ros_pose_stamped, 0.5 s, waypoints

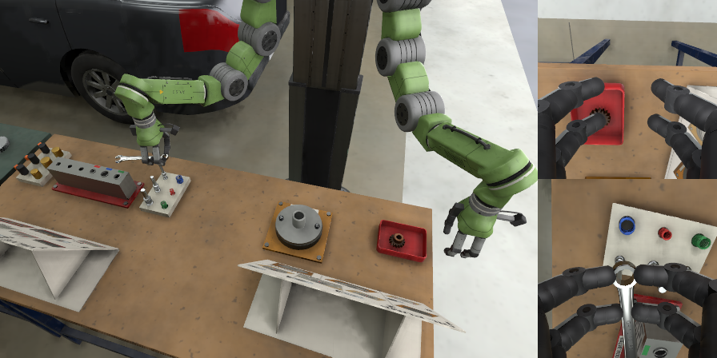R 444 -431 126, 2 0 -100, 97 23 2, 13, tips 18 -16 130, 18 13 129, -18 11 130, -18 -12 129. L 535 431 146, 0 0 -100, 100 -1 0, 40, tips 18 28 147, 18 -28 147, -18 -28 147, -18 28 147. Base. Camera 1052 140 885, -61 -21 -76, -28 96 -4
right_pose: {position: {x: 0.4436, y: -0.4309, z: 0.1262}, orientation: {x: 0.622, y: 0.783, z: 0.004, w: 0.008}}
right_gripper: {position: 0.0128}
right_thumb: {thumb_x: 0.0177, thumb_y: -0.0158, thumb_z: 0.1305}
right_index: {index_x: 0.0184, index_y: 0.0129, index_z: 0.1295}
right_middle: {middle_x: -0.0184, middle_y: 0.0105, middle_z: 0.1304}
right_ring: {ring_x: -0.0184, ring_y: -0.0119, ring_z: 0.1295}
left_pose: {position: {x: 0.5350, y: 0.4310, z: 0.1461}, orientation: {x: 0.710, y: 0.704, z: 0.000, w: 0.000}}
left_gripper: {position: 0.0401}
left_thumb: {thumb_x: 0.0184, thumb_y: 0.0280, thumb_z: 0.1471}
left_index: {index_x: 0.0184, index_y: -0.0281, index_z: 0.1465}
left_middle: {middle_x: -0.0184, middle_y: -0.0282, middle_z: 0.1468}
left_ring: {ring_x: -0.0184, ring_y: 0.0278, ring_z: 0.1468}
base: {forward: 0.0000, left: 0.0000, turn_left: 0.000}

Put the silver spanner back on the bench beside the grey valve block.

right_pose: {position: {x: 0.4219, y: -0.6255, z: 0.1198}, orientation: {x: 0.707, y: 0.708, z: -0.002, w: 0.011}}
right_gripper: {position: 0.0000}
right_thumb: {thumb_x: 0.0183, thumb_y: 0.0007, thumb_z: 0.1186}
right_index: {index_x: 0.0194, index_y: -0.0095, index_z: 0.1128}
right_middle: {middle_x: -0.0179, middle_y: -0.0109, middle_z: 0.1139}
right_ring: {ring_x: -0.0174, ring_y: 0.0104, ring_z: 0.1152}
left_pose: {position: {x: 0.5349, y: 0.4305, z: 0.1464}, orientation: {x: 0.710, y: 0.704, z: -0.001, w: 0.000}}
left_gripper: {position: 0.0402}
left_thumb: {thumb_x: 0.0184, thumb_y: 0.0281, thumb_z: 0.1471}
left_index: {index_x: 0.0184, index_y: -0.0282, index_z: 0.1465}
left_middle: {middle_x: -0.0184, middle_y: -0.0283, middle_z: 0.1467}
left_ring: {ring_x: -0.0184, ring_y: 0.0277, ring_z: 0.1466}
base: {forward: 0.0001, left: 0.0001, turn_left: 0.000}
